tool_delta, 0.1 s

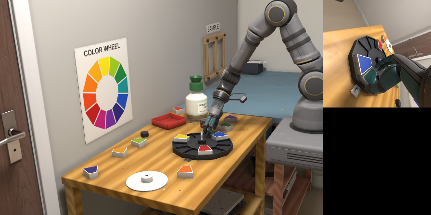R 160 508 1364, -24 97 10, -49 -3 -87, 52, tips 13 6 104, 18 71 105, 3 71 105. Base. Camera 552, -2 29 96, 100 6 0

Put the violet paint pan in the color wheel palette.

R481477486499496521523t500488500i500513500m500513500 B500500500
